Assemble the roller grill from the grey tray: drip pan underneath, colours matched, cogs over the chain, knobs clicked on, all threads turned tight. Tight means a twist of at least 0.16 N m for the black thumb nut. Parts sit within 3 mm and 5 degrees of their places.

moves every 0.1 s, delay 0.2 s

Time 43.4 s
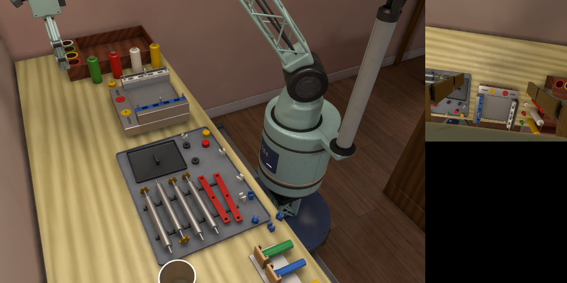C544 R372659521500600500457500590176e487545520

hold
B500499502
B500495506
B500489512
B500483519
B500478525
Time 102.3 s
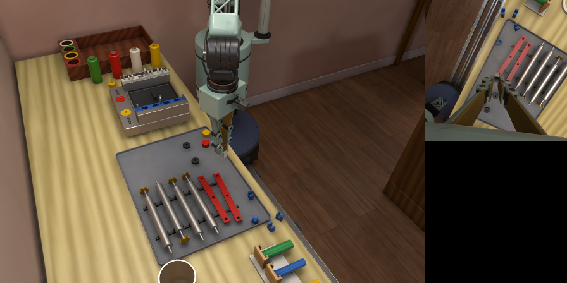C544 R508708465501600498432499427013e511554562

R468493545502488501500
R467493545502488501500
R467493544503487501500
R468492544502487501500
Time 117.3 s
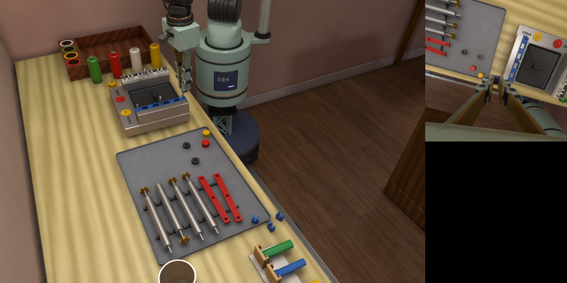C544 R474691532501600498448502585013e499524612

R486535520
R493537509502502502500
R498531504
R500521500
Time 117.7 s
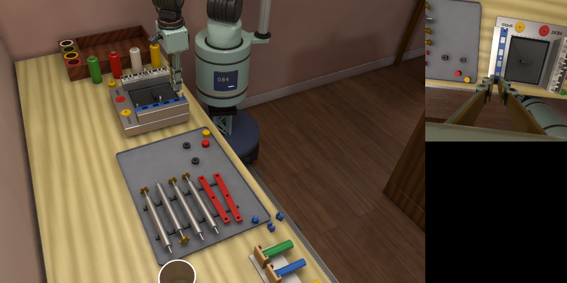C544 R466703544501600500460501591013e493525614

R500513500
R500506500
R500502500
hold
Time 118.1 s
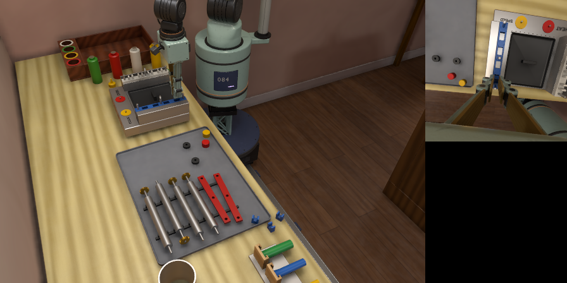C544 R466711544500600500460500592013e490528606

hold
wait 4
R499501500
R499503500500499500500
R499504500
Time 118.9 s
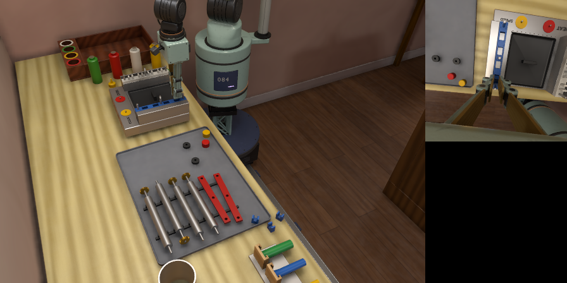C544 R466711544500600500460500592013e490529605

R500504500
R500504500
R500504500
R500504500
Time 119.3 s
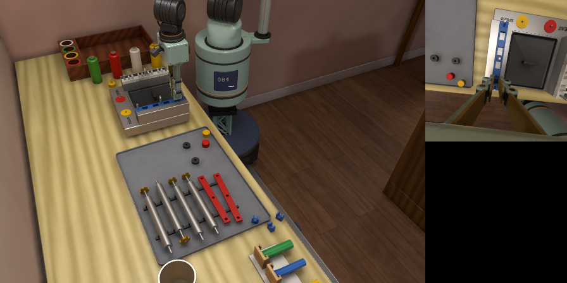C544 R466713544500600500459500591013e490529604

R500504500
R500504500
R500503500
hold
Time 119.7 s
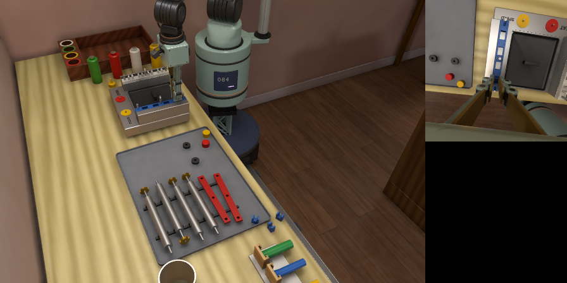C544 R466715544500600500459500591013e489530603

hold
hold
R500501500500500500510
R500501501500500500509
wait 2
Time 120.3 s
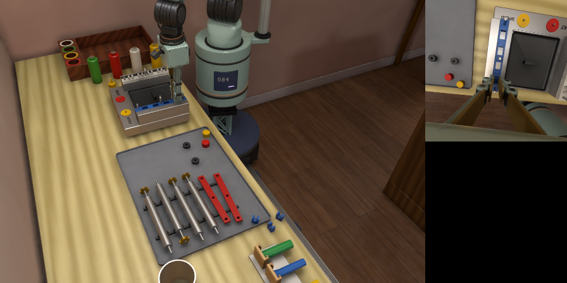C544 R466715544500600500459500591013e489530602

R500499500
R500493500
R501485499
R502473498
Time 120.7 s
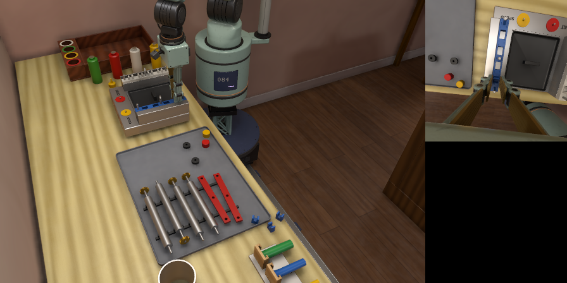C544 R465715545500600500459500591022e489530602

R503464494
R508461484500502500500
R515465472500503500506
R522478461501504499500
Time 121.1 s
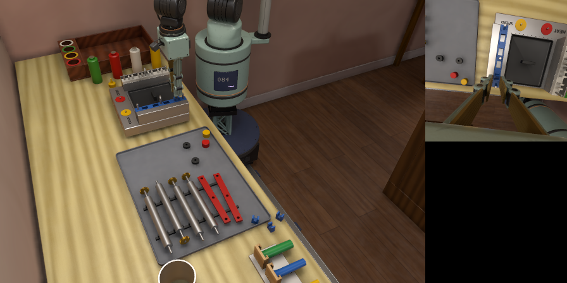C544 R466705544500600500459500591022e493526610

R526492455501506499500
R527505451500507499500
R528509451499507499500
R527510450499507499500
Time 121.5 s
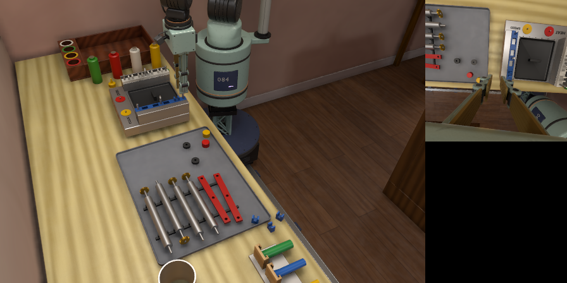C544 R474695529499600501466499594029e498526608

R527510451499507499500
R527510451498508499500
R527511452498508499500
R528511451498507499500
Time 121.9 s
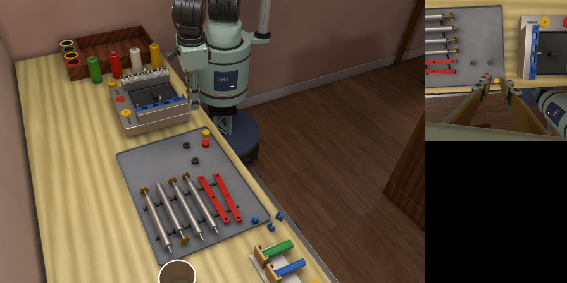C544 R486698508499600502476498597028e502534592

R528511451498507499500
R527511451497507499500
R527511451497507499500
R527510451498507499500
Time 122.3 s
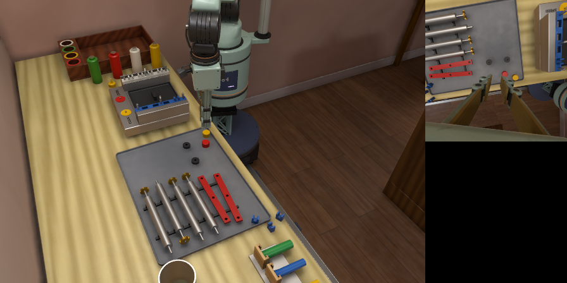C544 R497702488499600502487498599028e506543577

R528511451498507500500
R528511451498507500500
R528511451497507499500
R527511451497507499500
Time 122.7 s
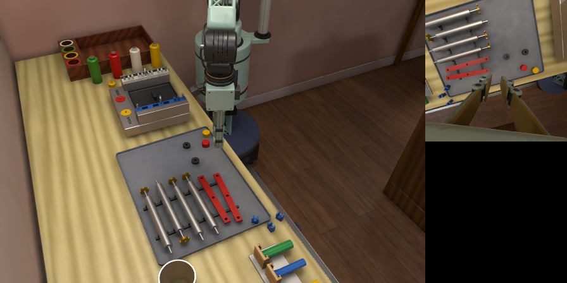C544 R508706467499600502498498600028e512554562

R527511451498508499500
R528511450498508499500
R528512450498507500500
R528513451497507500500
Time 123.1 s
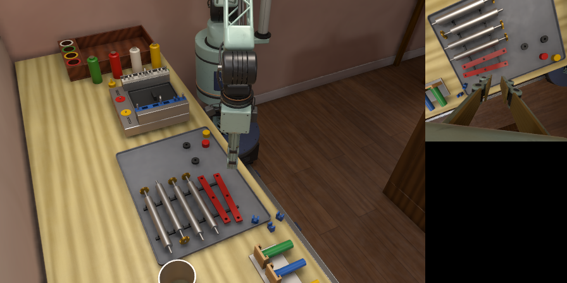C544 R519709447500600502509498600028e518567548

R526516452497507499500
R523520458497506499500
R520525464497506500500
R514527475
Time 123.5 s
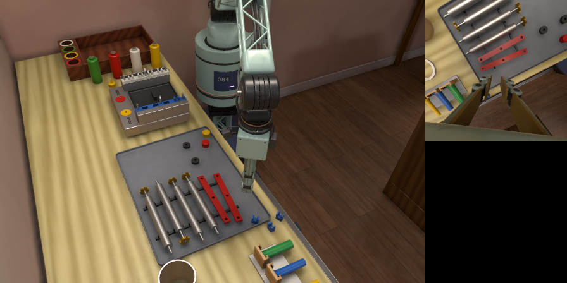C544 R531714427500600502519498598028e524586534

R509527485498502499500
R504521493
R501515497
R500507499
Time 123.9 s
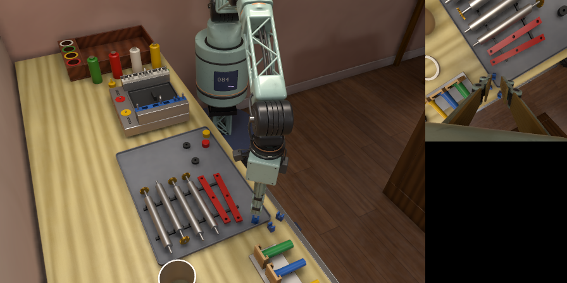C544 R537724416499600502525498597028e528601525

hold
hold
hold
hold
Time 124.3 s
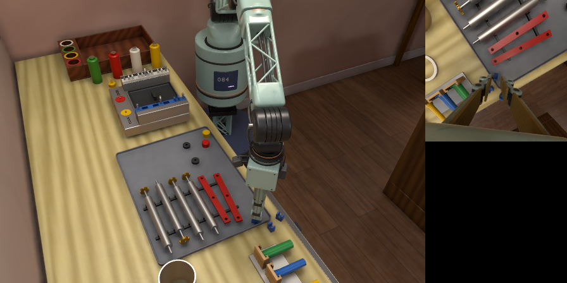C544 R537728415500600501525499597028e528602525

hold
hold
R500505500
R499511500
R498516500
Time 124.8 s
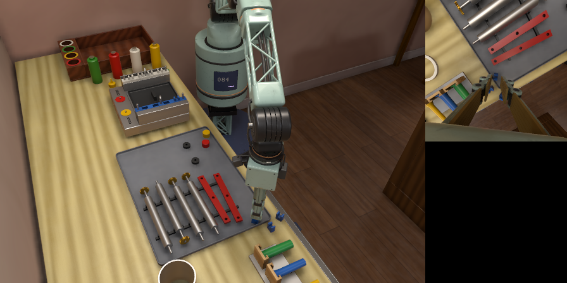C544 R537728415500600500525500597028e528602525

R498517499
R500514500
R500510500
R500504500
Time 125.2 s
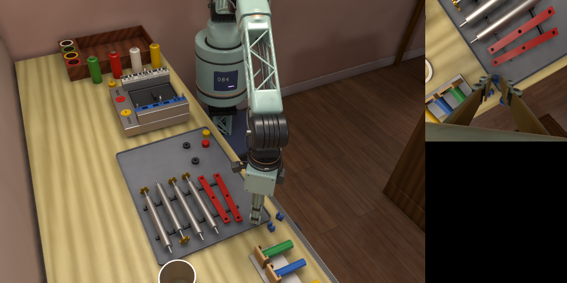C544 R536734414500600500525500597028e527605523

hold
hold
R500500500500499500472
hold
hold
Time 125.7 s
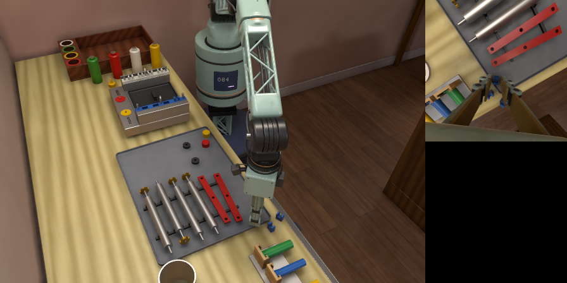C544 R536736414500600500525500597028e527606523

hold
hold
hold
hold
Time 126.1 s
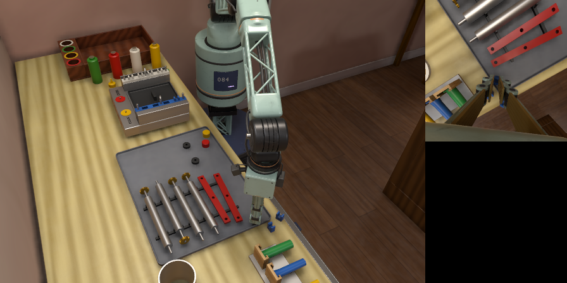C544 R536736414500600500524500597013e527606523

hold
R500493500
R500485501
R499473503
R496465507
R490458516500499500500
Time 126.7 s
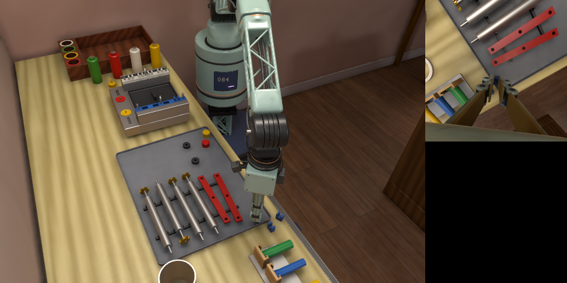C544 R536732415500600500524500597013e527604524

R484459524500497500500
R478466534501495500500
R473475540502493500500
R471484544502493500500
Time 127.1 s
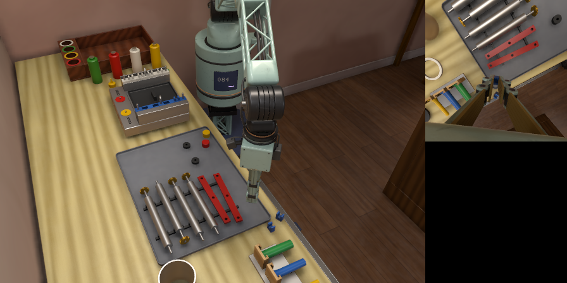C544 R532716422500600498521502598013e525590532

R471488545502493500500
R470490545503493501500
R469490545503493501500
R470490545503493501500
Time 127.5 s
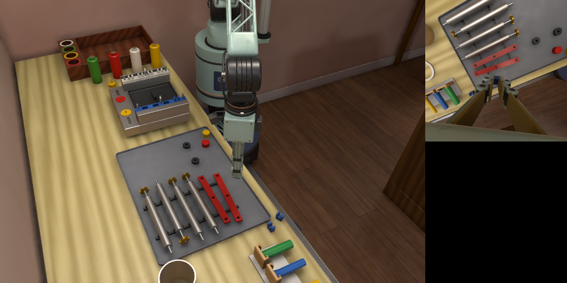C544 R520709441501600498511502599013e518570546

R470490546502493501500
R470490546502493501500
R469490546502493501500
R470490545503493500500
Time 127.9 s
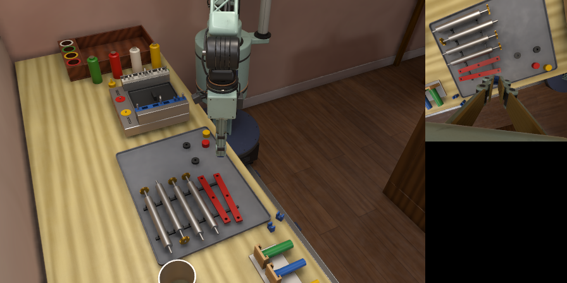C544 R507705460500600498500502600013e512556559

R470490545503493501500
R470491545502493501500
R470490546502493501500
R469490545502493501500
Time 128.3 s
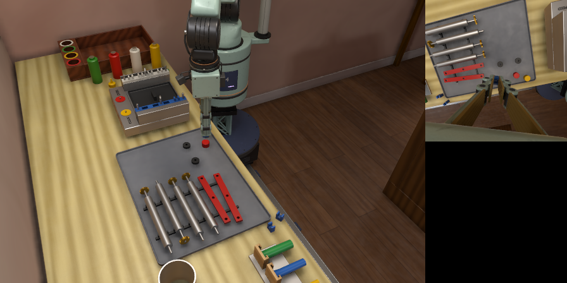C544 R495700480501600498490502599013e506545573

R470490545503493501500
R469490545503493501500
R469490545502493501500
R470491546502493501500
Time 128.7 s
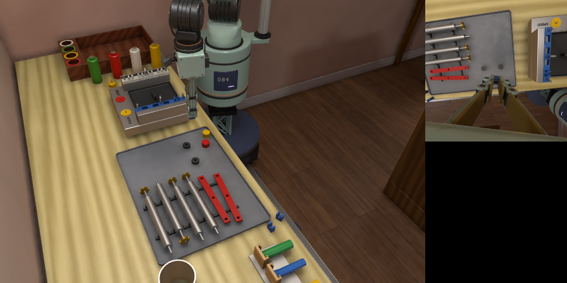C544 R482696499501600498480502598013e500536588

R470491546502493501500
R469491545503493501500
R469493545503493501500
R471503544503493501500
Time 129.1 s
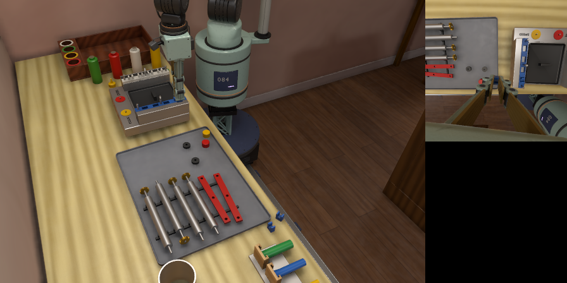C544 R470692519501600498469502595013e496529602

R473515541502494501500
R479529529
R487536518502499502500
R494536508502499502500
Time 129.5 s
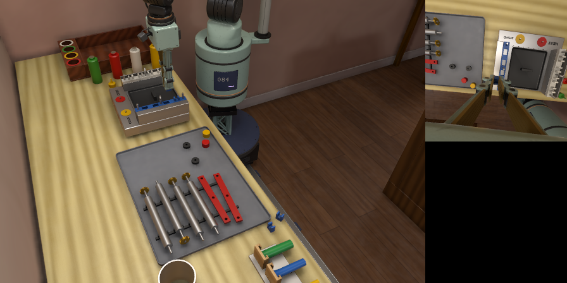C544 R458695537502600498461502592013e491525613

R497530503
R499521500
R500513500
R500506500
